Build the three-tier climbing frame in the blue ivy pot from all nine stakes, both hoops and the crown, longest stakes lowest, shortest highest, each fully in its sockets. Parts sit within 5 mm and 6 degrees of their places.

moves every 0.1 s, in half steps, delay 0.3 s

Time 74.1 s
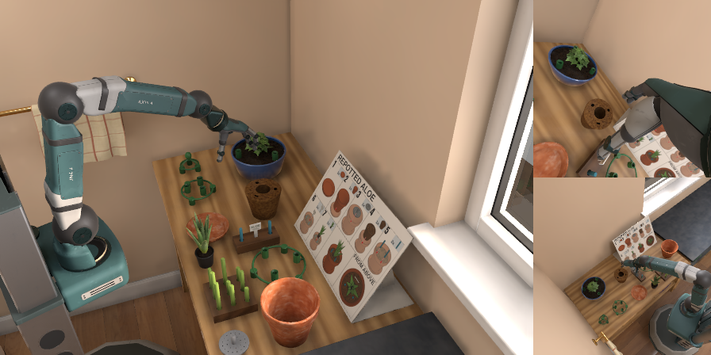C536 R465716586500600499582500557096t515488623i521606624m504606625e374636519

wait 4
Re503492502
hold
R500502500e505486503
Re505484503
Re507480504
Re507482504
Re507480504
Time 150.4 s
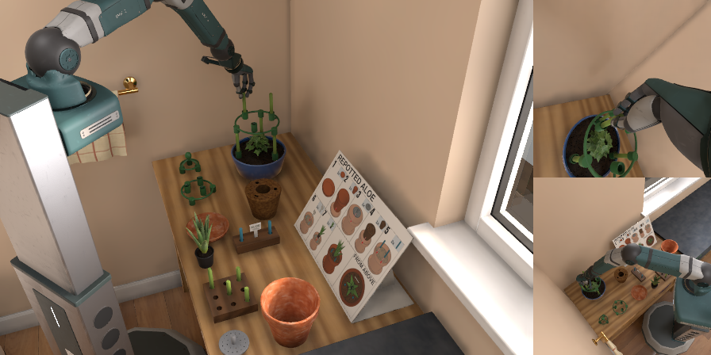C536 R467712671496600499560504580004t515537625i521556626m503555626e421592598

R500480500t500497500i500504500m500503500
R499460496t500495500i500506500m500505500
R498446486t500489499i500512499m500511499
R495456457500504500500t500492499i500508499
R490478424500506500500t500496500i500504500m500506500
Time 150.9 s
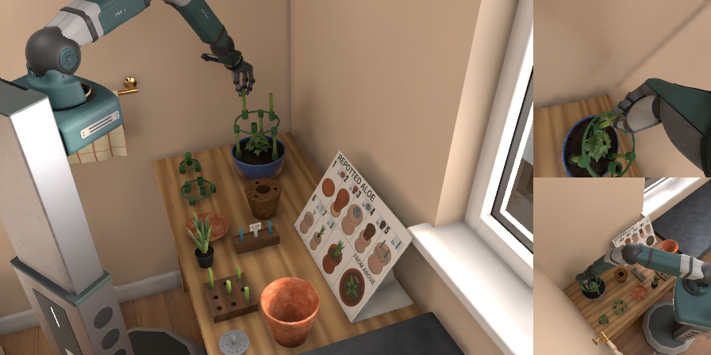C536 R467708671496600499560503580008t516534625i521558626m504557626e421590597

R488500403500508500500
R486514394500510500500t500501500m501500500
R485520390498510501500
R485520390498510501500
R486522388500512500500
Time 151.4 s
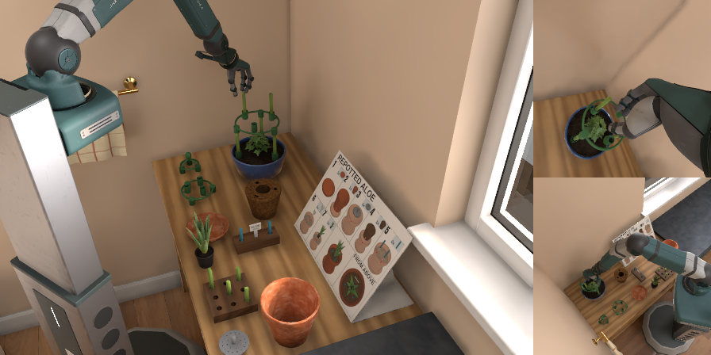C536 R465702654497600500564502577025t515527625i521567626m503567626e421576592

R486522388500512500500
R487522390498514501500
R487522390498514501500
R486522388499516498500
R488520387499518498500
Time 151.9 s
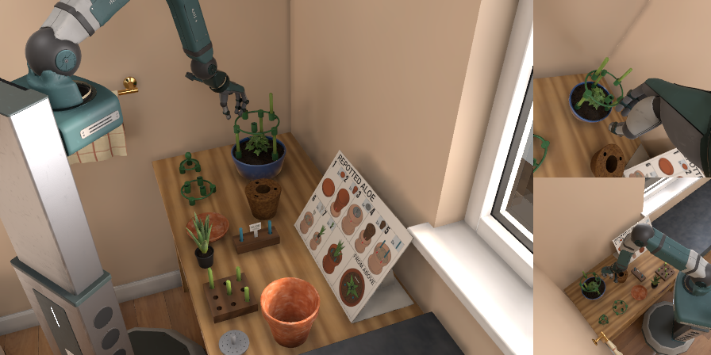C536 R461707624497600500572502570024t515527625i521566626m504567625e426570584

R488520387500520500500
R488522387500520500500
R488522387499522498500
R488522387497524500500
R488520387498526501500
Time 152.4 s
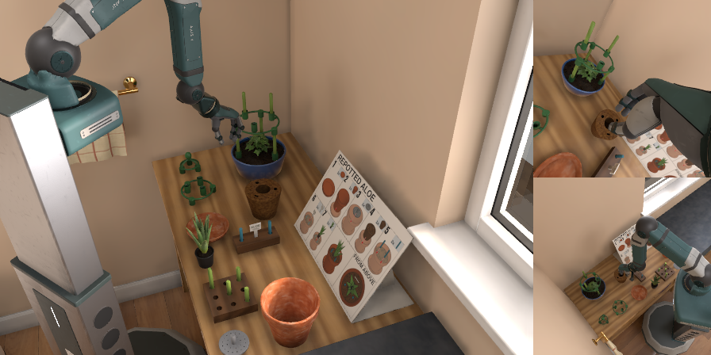C536 R457713595498600501582502557024t515527625i521566626m504567625e434571575

R486520385499528498500
R486520385499530498500
R486522385499532498500
R486522385499534498500
R486522385499536498500
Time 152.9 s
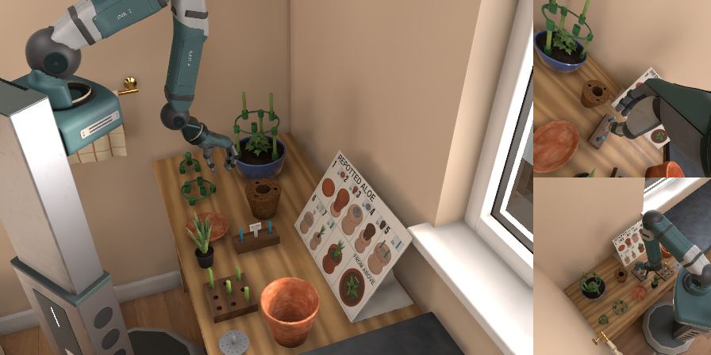C536 R454718566498600501593501536024t515527625i521566626m504567625e446578561

R485520387498538501500
R486520388498540501500
R487524390499540498500
R486532391499538498500
R486550401497534500500
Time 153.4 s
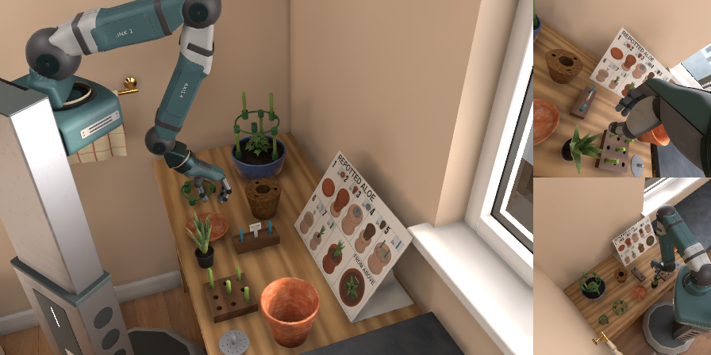C536 R450724537499600501600501503024t515527625i521566626m504567625e456588536

R490568414497530500500
R492588436497522500500
R495598460497514500500
R496586480
R498564491
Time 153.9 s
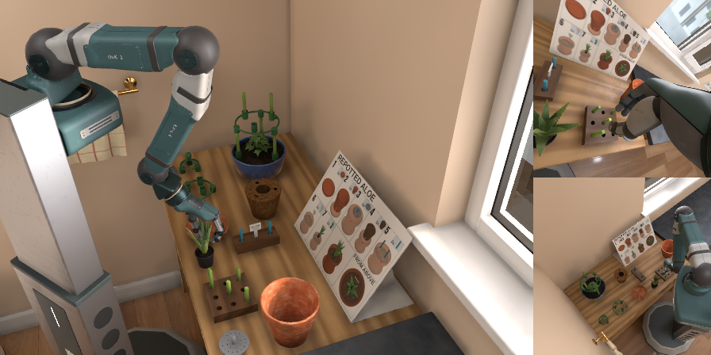C536 R447737512500600501596501472024t515527625i521566626m504567625e456602508

R499534498
R500510500
hold
hold
hold
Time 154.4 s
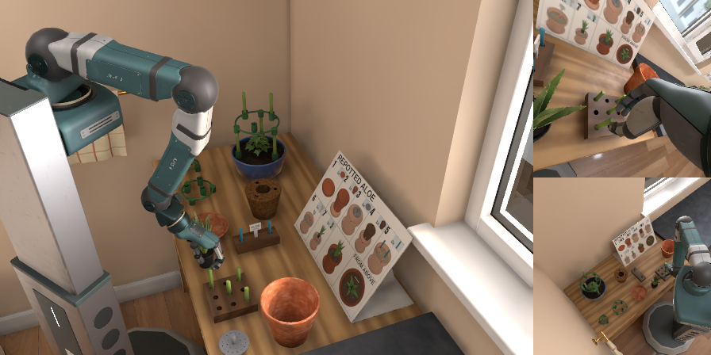C536 R446754509500600500595500468024t515527625i521566626m504567625e454621502

R501516502t500505500i500494500m500495500
R503534500
R503540500500500500500t500505500i500494500m500495500
R501534502t500505500i500494500m500495500
R501520502t500505500i500494500m500495500
Rt500505500i500494500m500495500
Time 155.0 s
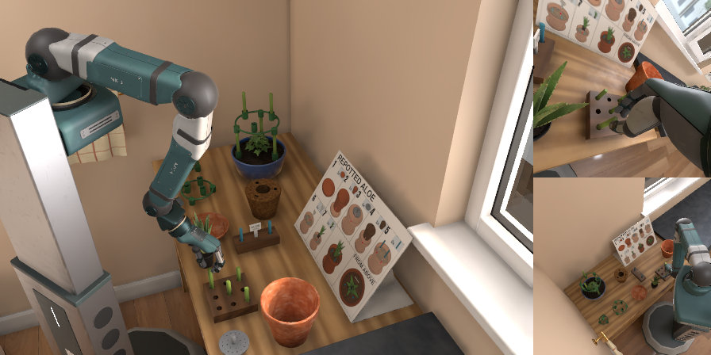C536 R447759509500600500595500468016t516531625i521561626m504563625e454624503

Rt499505500i500493500m500495500
Rt499501500i500496500m500499500
Rt500503498i499498498
R500496500t500503498i499499498
R500472500i500501499m500499499
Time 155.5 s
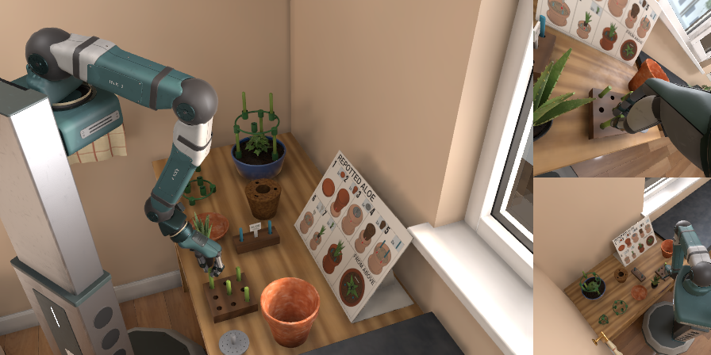C536 R447762509500600500595500469005t515536625i522554627m504557626e453628503

R500442500
R500414500
R498398501
R500390500
R501388504500498500500
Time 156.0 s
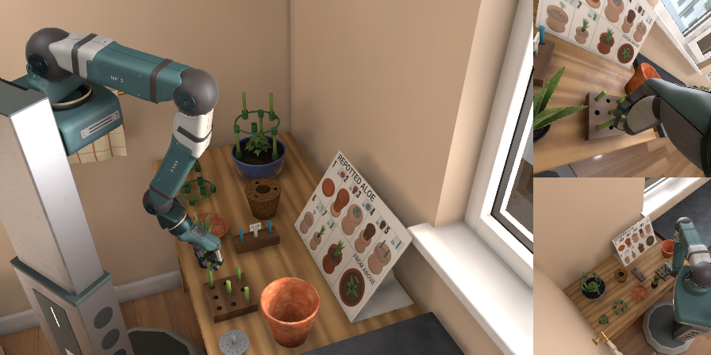C536 R447754509500600500595500468004t515537624i521554625m504558626e454623503

R504390517500494500500
R507398533500486500500
R513412558500478500500
R518432579500470500500
R521454595500464500500
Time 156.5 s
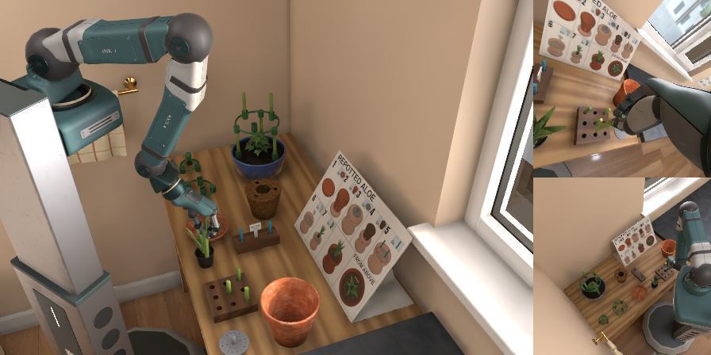C536 R448724511500600500596500472004t515537624i521554625m504558626e454594504

R522472602500462500500
R524480608500460500500
R527482611500462500500
R525484613500464500500
R524484614500464500500
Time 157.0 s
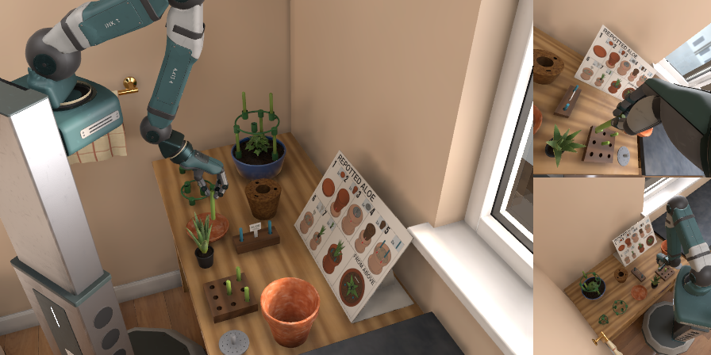C536 R452710533500600499600500501004t515537624i521554625m504558626e451574527

R525484615500466500500
R525484615502468499500
R525484615502470499500
R524482614500472500500
R522482615501476502500
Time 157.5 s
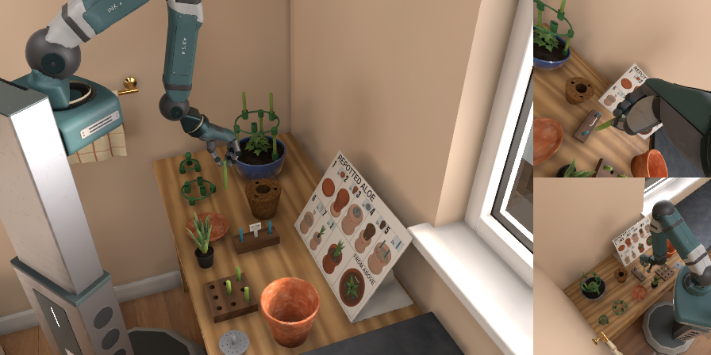C536 R459706562501600498594500534004t515537624i521554625m504558626e444566551

R522482615503478500500
R524484614502478499500
R522482612502480499500
R522482612500482500500
R522482612500482500500
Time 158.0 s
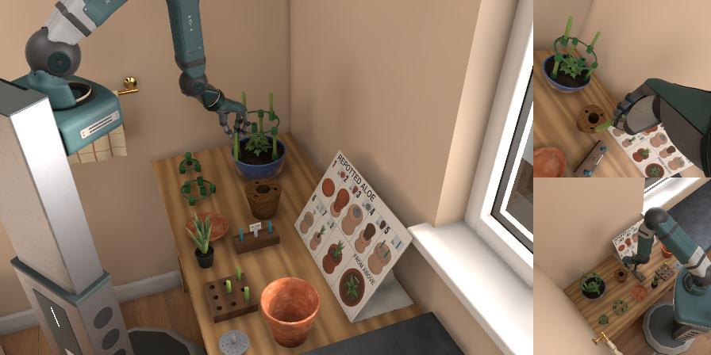C536 R465702591501600499584500555004t515537624i521554625m504558626e434561566

R521482611502484499500
R521482611502484499500
R523484610502486499500
R523486610502488499500
R520496601500488500500
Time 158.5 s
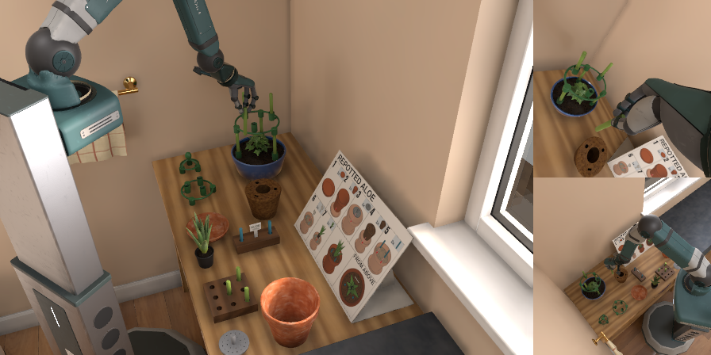C536 R471697621502600499573500568004t515537624i521554625m504558626e427562576

R517510588500490500500
R511532556
R505546525502498499500
R500532506
R498512501
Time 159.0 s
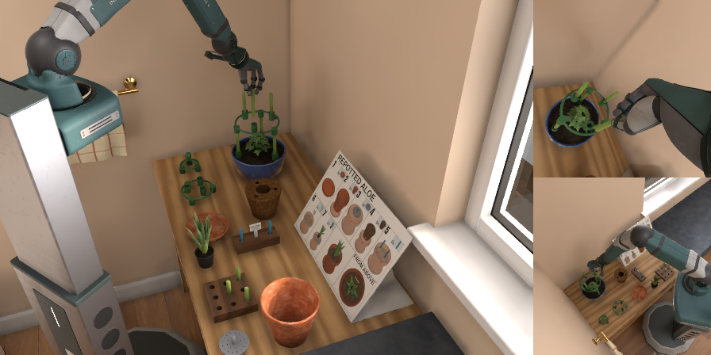C536 R477697647502600498565500576004t515537624i521554625m504558626e425570585

hold
R499500498
hold
hold
hold
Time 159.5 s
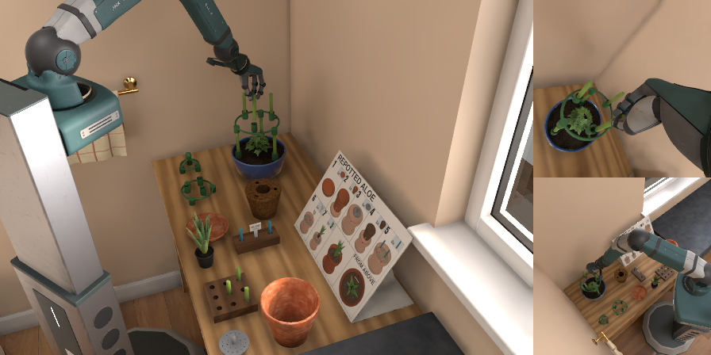C536 R477702648502600499565500576004t515537624i521554625m504558626e427577588

R497502500503500497500
R496506501503498495500
R494508502503498495500
R493508501503498495500
R494510500503498495500
R497514500
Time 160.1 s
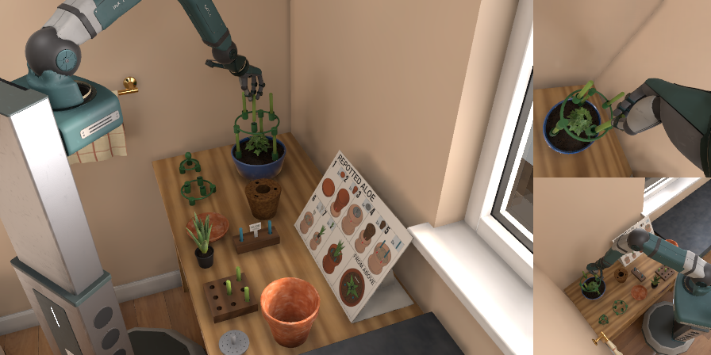C536 R477703648504600501564497577004t515537624i521554625m504558626e426577588

R498518501502500499500
R500522500
R500528500
R500530500
R500522500
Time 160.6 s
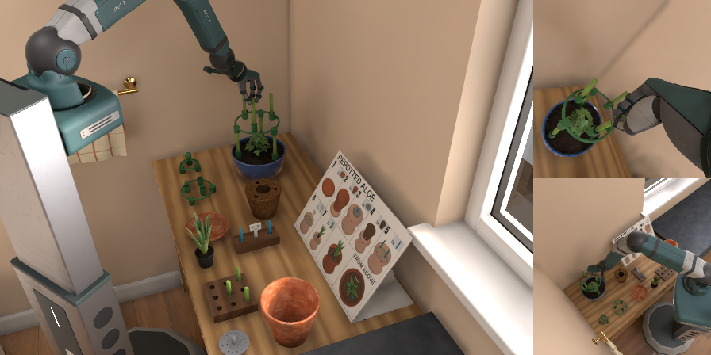C536 R476707649507600503563493577004t515537624i521554625m504558626e427580589

hold
hold
hold
hold
R500498500t500501500
R500494500m500499500
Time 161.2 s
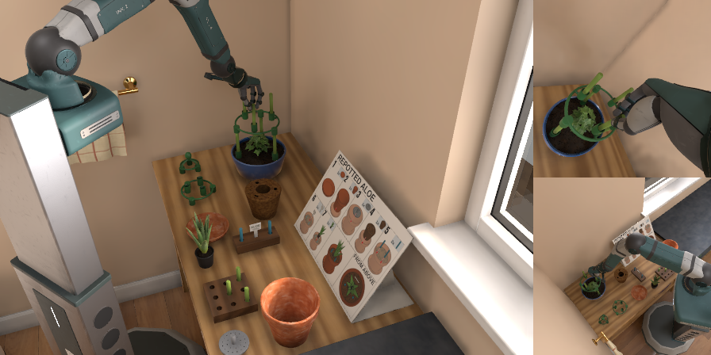C536 R476712649507600503563493577004t515537624i521554625m504558626e428584590

R500488500t500499500i500501500m500501500
R499482498t500497500i500504500m500504500
R499466498500502503500t500495500i500506500m500506500
R497452497501506507500t500483500i500518500m500515499
R489456491502514514500t500477500i500522500m500522499
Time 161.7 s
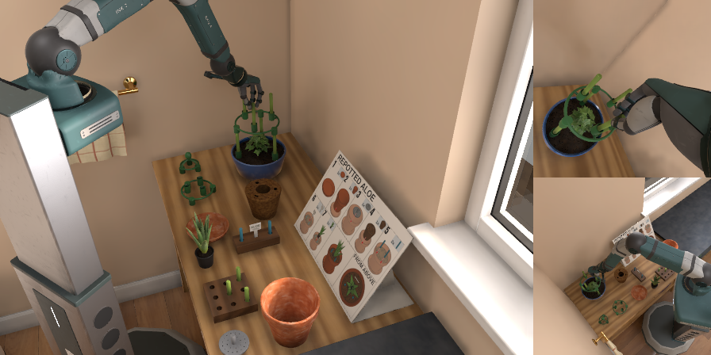C536 R476710649507600503563493577006t516536624i521554625m504559626e428583590

R483470486503520519500i500522500m500518500
R475490480503522521500
R469504476503524521500m500503500
R464514473504526523500
R461518470502528524500
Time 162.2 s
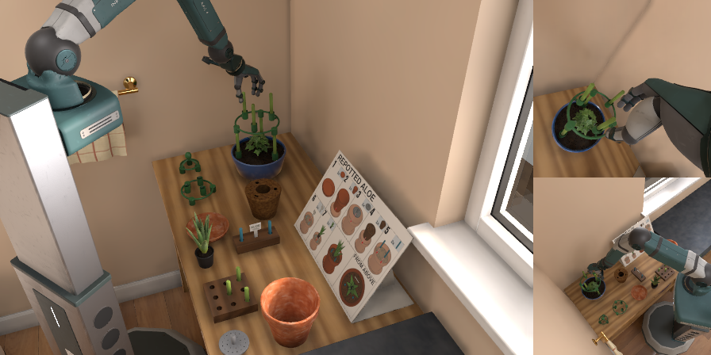C536 R473701646497600505572499569052t515514624i522579626m504581625e425574587

R460520468502528524500
R460520468501530523500
R459520467501530523500
R457522468498530523500
R457522468498530523500
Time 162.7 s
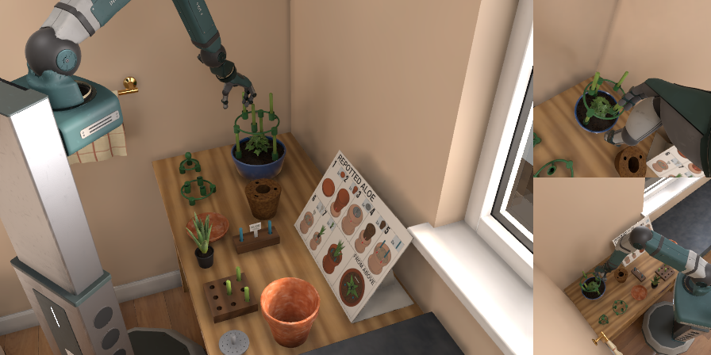C536 R462705639477597510586515549057t515511624i522583625m504583625e424571586

R457522468498530523500
R457520468498530520500
R456522467498532520500
R459524467496532520500
R460530468496532520500
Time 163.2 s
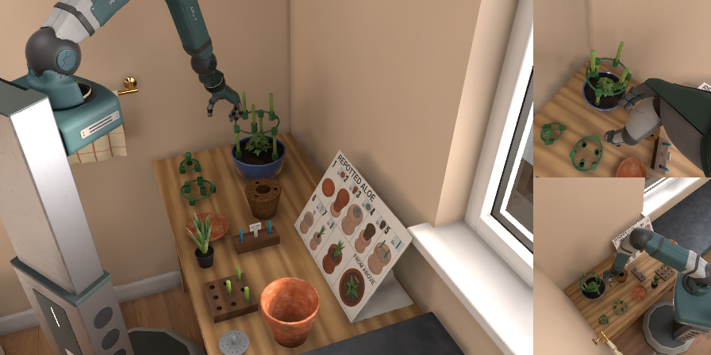C536 R450710630462591518591533523057t515511624i522583625m504583625e423571587

R460536471494532518500
R461540473494532518500
R465550475493532516500
R469560476495532515500
R477576480493534514500
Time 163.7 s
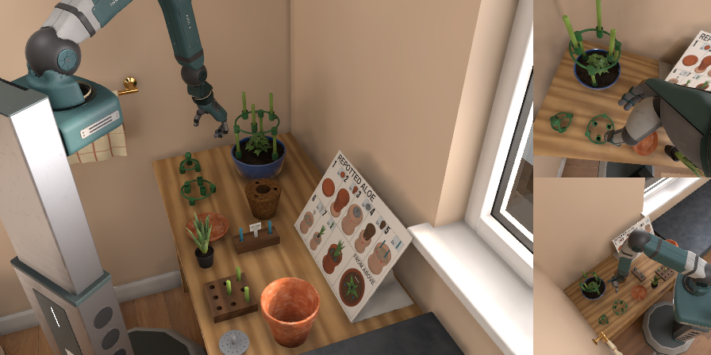C536 R438718622454584528587549494057t515511624i522583625m504583625e423574589

R485588486492532512500
R491600492492530512500
R497606497492530509500
R500608497492528509500
R500602497492526509500
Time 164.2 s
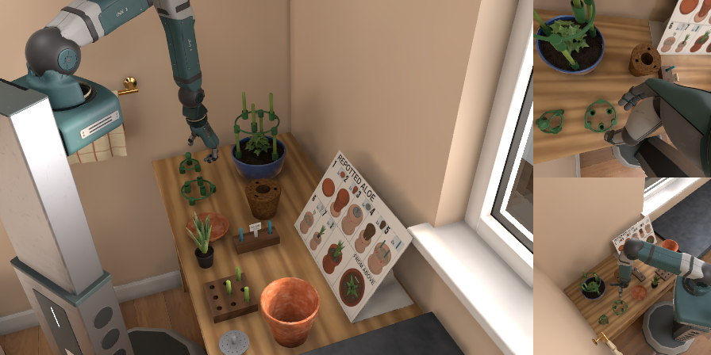C536 R432737618453580537574558466057t515511624i522583625m504583625e425589594

R500584497494522505500
R502562499495516504500
R502532499498510501500
R500510500500504500500
hold
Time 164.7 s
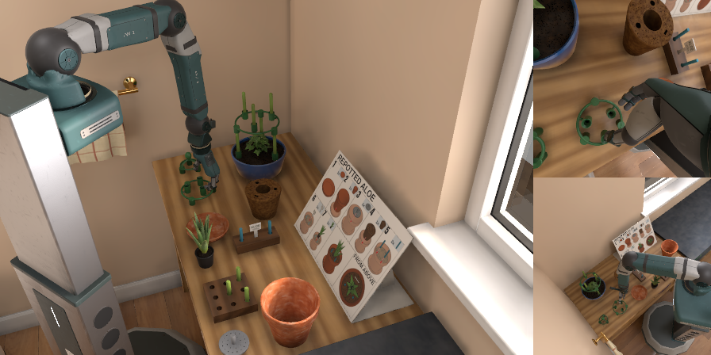C536 R432763617456580541559560446057t515511624i522583625m504583625e426615597

R500498500
hold
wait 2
R502516499
R502534499
R502544499
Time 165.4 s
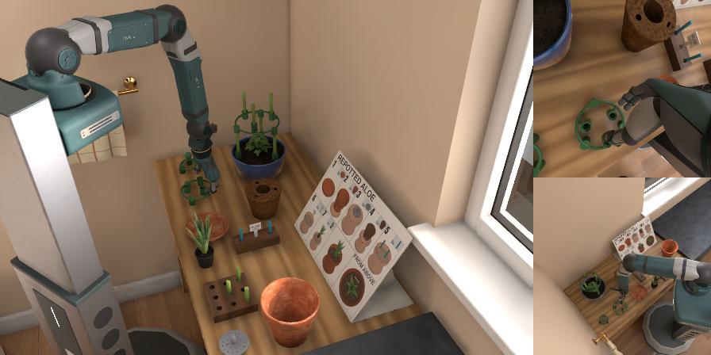C536 R432766617457580542557560444057t515511624i522583625m504583625e426619596

R500542500
R500536500
R500526500
R502514499
hold
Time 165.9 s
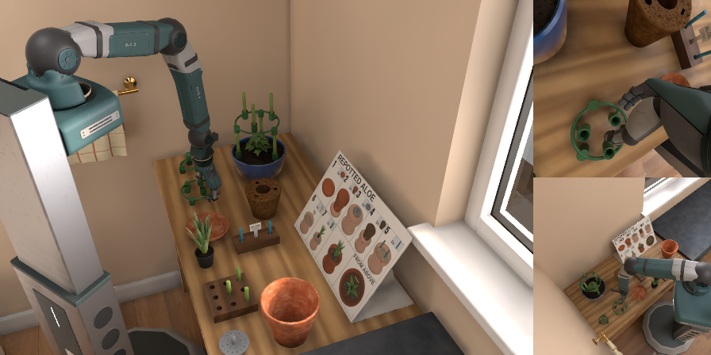C536 R432775617457580542557560444057t515511624i522583625m504583625e425628595

hold
R500500500500498500500
hold
hold
R497500500t500507500i500495500m500495500
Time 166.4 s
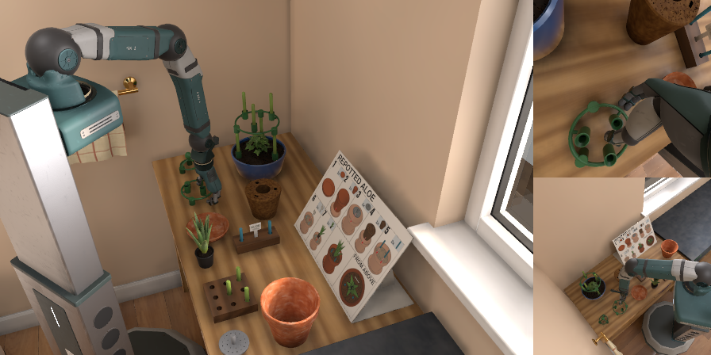C536 R432778617457580542557560444057t515511624i522583625m504583625e424632594

R497502500
Ri500495500m500495500
Rt500504500i500495500m500495500
Rt500504500i500495500m500495500
Ri500495500m500495500
Rt500499500i500498500m500495500
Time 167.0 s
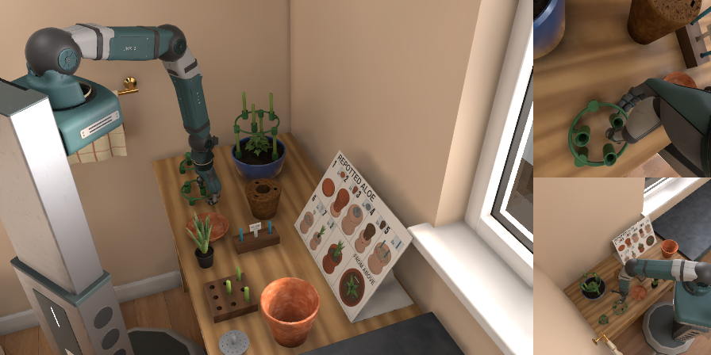C536 R432778617457580542558560445047t515517624i522578625m504578625e424632595

Rt500502500m500499500
Rt500507499i499496499
R500498500
R500492500t500508499i500495499m500498499
R500480500m500497499
R500456500
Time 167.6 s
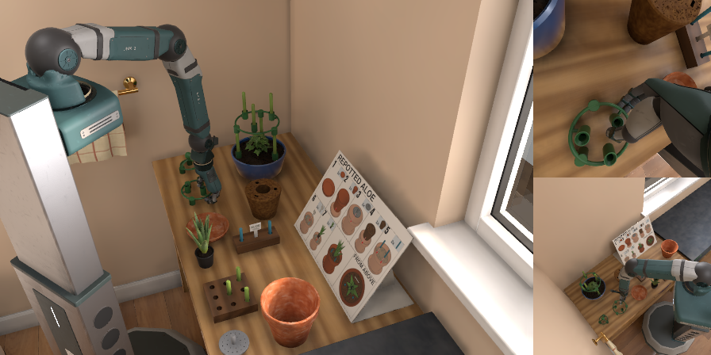C536 R432778617457580542558560445041t515518624i521574625m504574626e424632595

R500430500
R500408500500498500500
R500394500
R500388500498496501500t500504500i499496500m500498500
R500388500498496501500m500498500
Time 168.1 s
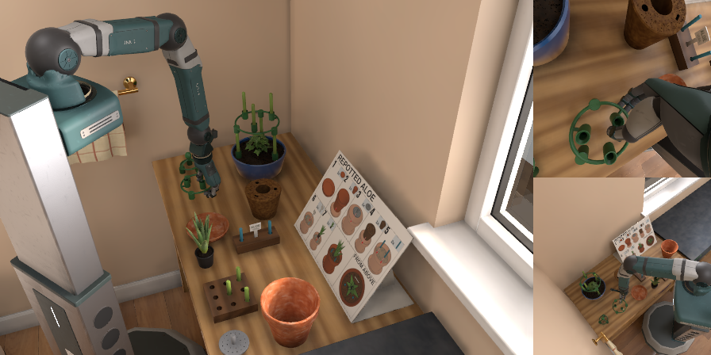C536 R432769617457580542558560445039t515520624i522573625m504574625e425622596

R500388500500496500500t500502500m500498500
R501388502500496500500t500501501i500498501m500497501
R504414505t500502501i501497501m500496501
R504460505t500502500i501496500m500496500
R503492503t500504500i500494500m500494500
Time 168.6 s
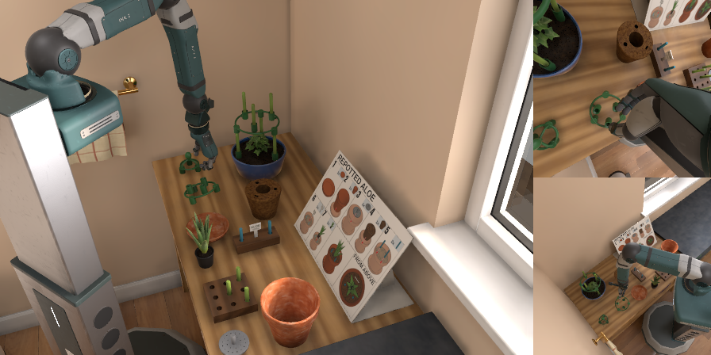C536 R432740617456580541559560446027t515527624i521567625m504570625e425593595

Rt499505500i500494500m500494500
R500500500i500495500m500495500
Rt500504500i500494500m500494500
Rt500504500i500494500m500494500
Rt500505500i500494500m500495500
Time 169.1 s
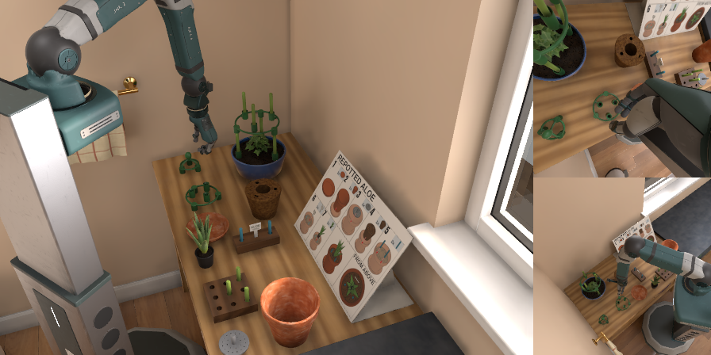C536 R432728618455580540560560447016t515531624i521561626m504563626e424583593

Rt500505500i500494500m500494500
Rt500505500m500494500
Rt500505500
Rm500499499
Rt500505499i499496499m500498499
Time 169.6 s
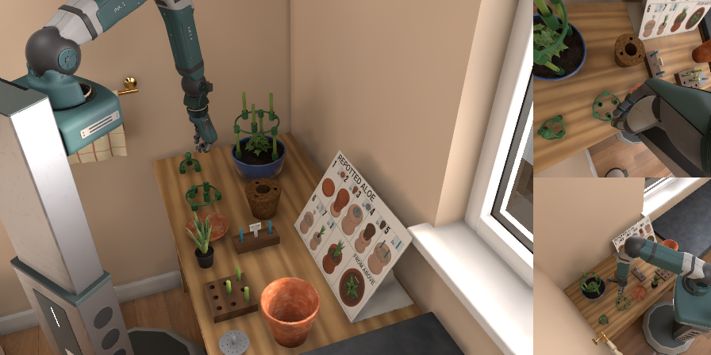C536 R432728618455580540560560447002t515537625i521553626m504555626e424583593

R500508500t501506498i499495498m500498499e500508500
R500524500t501504498i499496498e500524500
R500538500t501503499i500498499m500499500e500538500
R500542500e500542500
R500536500e499536498
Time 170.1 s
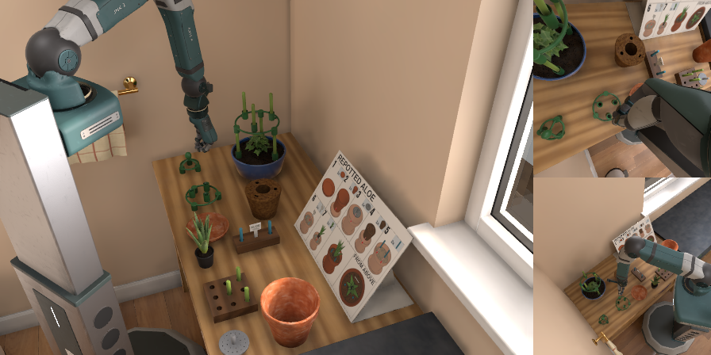C536 R432730618455580540560560447000t515540625i521549625m504550625e424584593

R500522500t501504499i500501500
hold
Rt501503499
Ri501501500
hold
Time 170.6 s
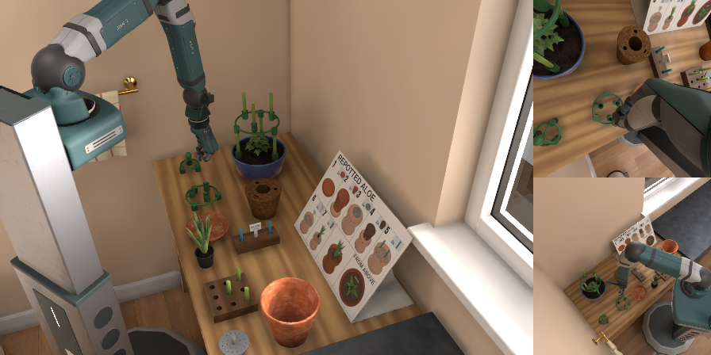C536 R432738618455580540560560447000t514539625i521548625m504549625e423593593

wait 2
Rt500503499i500502500
hold
R500504500500496500500t500501499i500504501m500503500
R501508502500486500500t500490501i501515503m500514502
R502514506500476500500t500476500i503529502m500528501
R502518509500468500500t501472500i501532501m500530500
R503520510500464500500i499522499m500520499
R503520510500462500500t500490499i498512498m500510499
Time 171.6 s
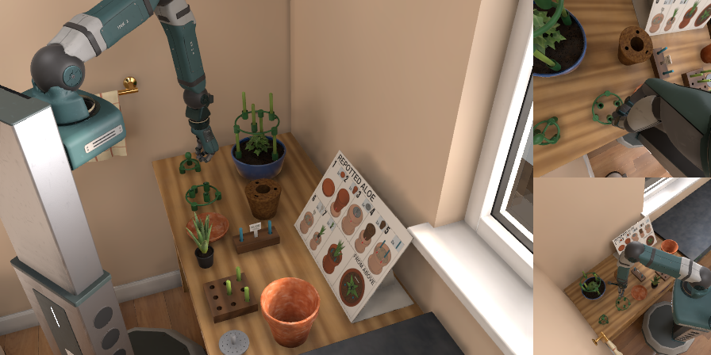C536 R432739618454580538562560450000t514537625i521550626m504553625e424594593

R503520510500462500500
R502520509500462500500t501500500
R502520509500462500500i500501499
R502520509502462499500
R501518510502462499500
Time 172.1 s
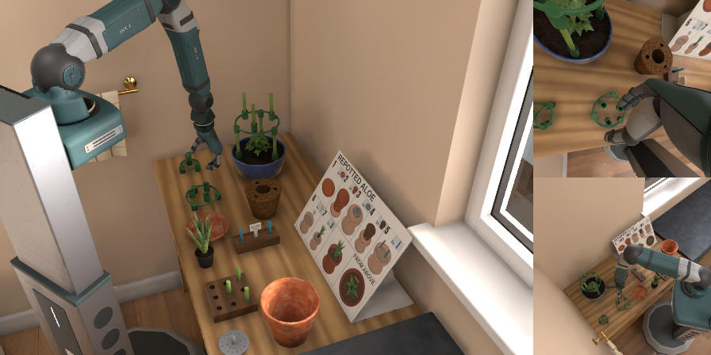C536 R433744620444580521575560472057t515511624i521582626m504583625e425600595

R501518510500462500500
R501520510500462500500
R502520509500462500500t499500500
R502520509500462500500
R501518510500462500500
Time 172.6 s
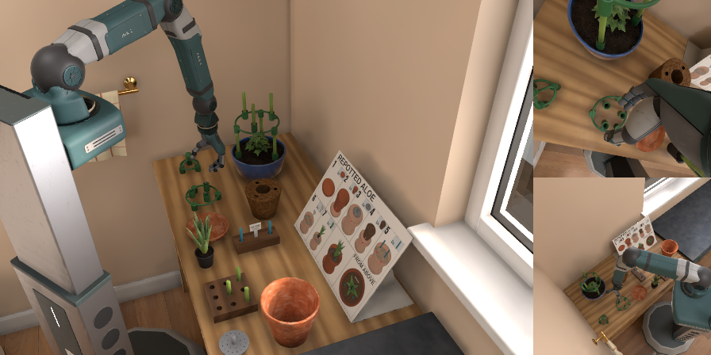C536 R433750621440580500580560500057t516511625i521583625m504583625e425606596

R498518510500462500500
R499520511500464500500
R499520508500464500500
R499518508502462499500
R499518508502462499500
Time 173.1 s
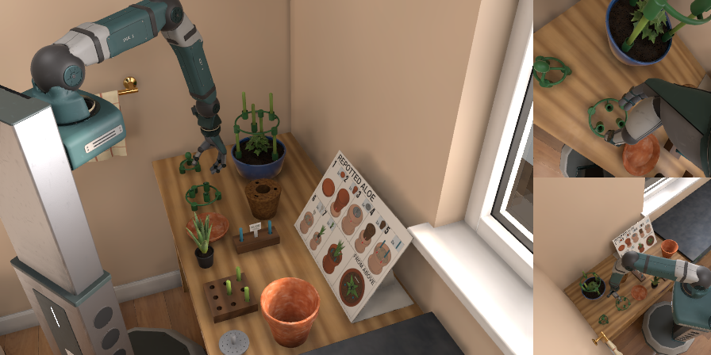C536 R433755623444580478575560528057t515511625i521583625m504583625e424613598

R499518508500462500500
R499520508500462500500
R498520510500462500500
R497518508500462500500
R498518507500462500500
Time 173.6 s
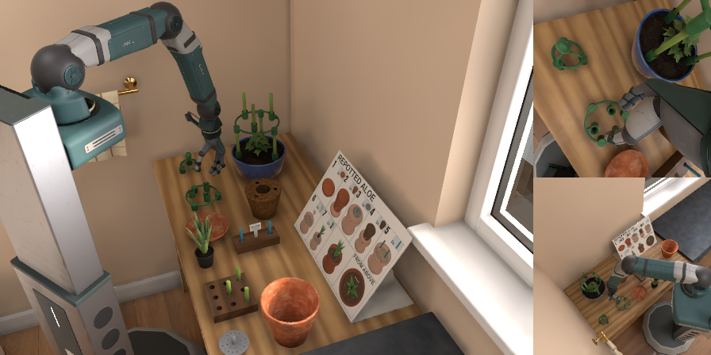C536 R433760625455580460560560552057t515511625i521583625m504583625e422619599

R500518506500466500500
R500514506500474500500
R498508504500482500500
hold
hold
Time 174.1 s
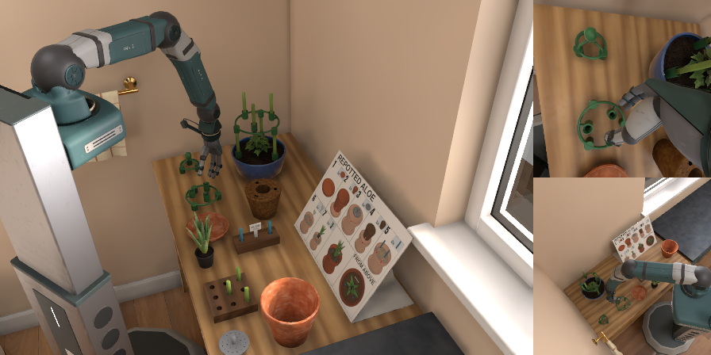C536 R433765626471580447539560570057t515511625i521583625m504583625e420626601

hold
hold
hold
R500518500
R500534500
R500544500
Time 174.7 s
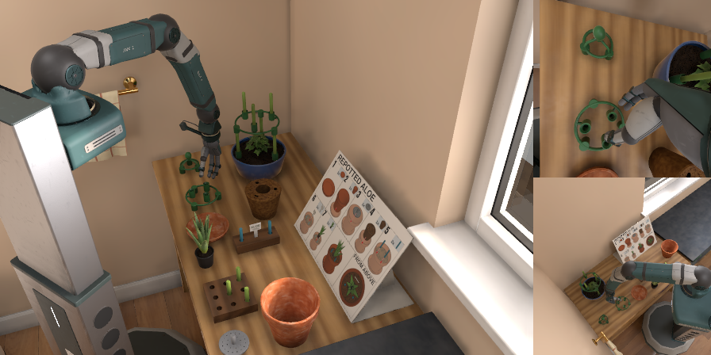C536 R433766627475580445533560573057t515511625i521583625m504583625e420627601

R500542500
R500536500
R500528500
R500516500
hold
